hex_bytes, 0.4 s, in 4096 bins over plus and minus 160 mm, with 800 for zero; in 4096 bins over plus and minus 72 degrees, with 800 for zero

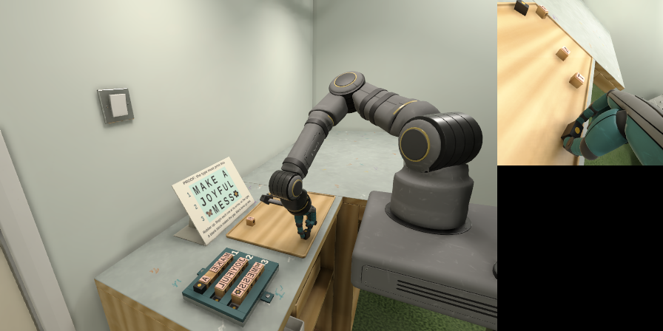R 135 428 647, 0 100 0, 70 0 71, 10, tips 13 24 104, 13 57 105, 5 37 61. Base. Camera 452, -2 31 95, 100 7 0

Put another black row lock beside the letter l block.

80C6DD64480F7F6731FFF80081A7FA8037DA7FA8008017DE800800800
